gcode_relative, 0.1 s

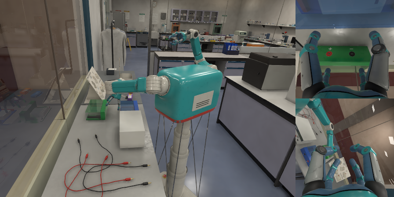R 339 -122 651, 13 97 -21, 95 -6 32, 39, tips 0 -27 123, 26 0 123, 0 26 123, -26 0 123. L 561 295 99, 19 35 -92, -93 -22 -28, 126, tips 0 76 121, 76 0 121, 0 -69 124, -69 0 124. Base. Camera -755 919 813, 73 -55 -41, -59 -81 5

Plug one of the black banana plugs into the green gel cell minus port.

T1 G91 G1 X0.0 Y0.0 Z0.0 A0.0 B0.0 C0.0 S40.0
T2 G91 G1 X0.3 Y10.0 Z10.3 A-0.2 B0.3 C-2.0 S105.8
T2 M100 (thumb) 0.0 -1.6 -0.7
T2 M100 (index) -1.9 0.0 -0.6
T2 M100 (middle) 0.0 1.9 -0.6
T2 M100 (ring) 1.9 0.0 -0.6
